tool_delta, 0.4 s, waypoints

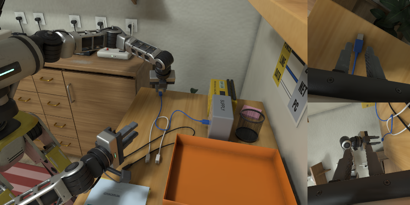R -57 430 504, 57 -2 82, 1 100 1, 26. L 40 514 905, -2 89 45, 100 0 5, 26. Base. Camera 552, 1 55 84, 100 -1 0

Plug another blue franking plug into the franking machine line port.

R500500500 L491500518499500501500 B500500499
